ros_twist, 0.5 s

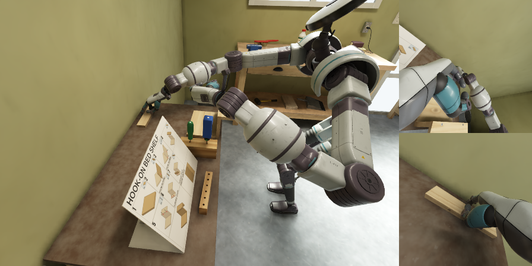R 1039 44 7, 9 0 -100, 100 3 9, 0, tips 45 95 117, 40 137 150, 8 50 80. L 680 287 359, 0 -100 -10, -95 -3 31, 4, tips 24 -41 133, 27 -76 135, 9 -54 93. Base. Camera 593 1091 727, 11 -77 -62, -99 -14 1

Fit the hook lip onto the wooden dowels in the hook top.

right_twist: {linear: {x: -0.056, y: 0.000, z: -0.001}, angular: {x: 0.00, y: -0.01, z: 0.00}}
right_gripper: {position: 0.000}
right_thumb: {thumb_x: 0.000, thumb_y: 0.000, thumb_z: 0.000}
right_index: {index_x: 0.000, index_y: -0.002, index_z: 0.000}
right_middle: {middle_x: 0.000, middle_y: 0.000, middle_z: 0.000}
left_twist: {linear: {x: 0.000, y: 0.000, z: 0.000}, angular: {x: 0.00, y: 0.00, z: 0.00}}
left_gripper: {position: 0.004}
left_thumb: {thumb_x: 0.000, thumb_y: 0.000, thumb_z: 0.000}
left_index: {index_x: 0.000, index_y: 0.000, index_z: 0.000}
left_middle: {middle_x: 0.000, middle_y: 0.000, middle_z: 0.000}
cmd_vel: {linear: {x: 0.000, y: 0.000}, angular: {z: 0.000}}
